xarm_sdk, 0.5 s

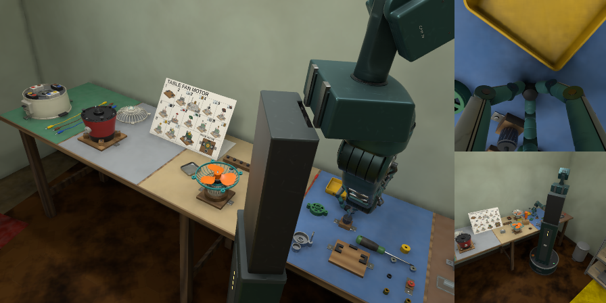R 317 405 816, 0 0 -100, 89 -46 0, 20, tips 0 -18 151, 16 9 151, -16 9 151. Base. Camera -268 -605 1747, 5 83 -56, 100 -1 7
arm.set_servo_cartesian([317.0, 405.4, 815.7, 179.9, 0.2, 62.5])
arm.set_gripper_position(113)
arm.move_thumb(0.0, -17.9, 151.5)
arm.move_index(15.6, 9.0, 151.5)
arm.move_middle(-16.0, 9.2, 151.3)
base.move(0.0, 0.0, 0.0)

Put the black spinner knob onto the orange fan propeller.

arm.set_servo_cartesian([326.0, 403.0, 861.6, 179.6, -8.2, 62.3])
arm.set_gripper_position(29)
arm.move_thumb(0.0, -6.4, 146.2)
arm.move_index(1.6, 0.9, 144.3)
arm.move_middle(-2.1, 0.9, 143.6)
base.move(-0.1, 0.0, 0.0)
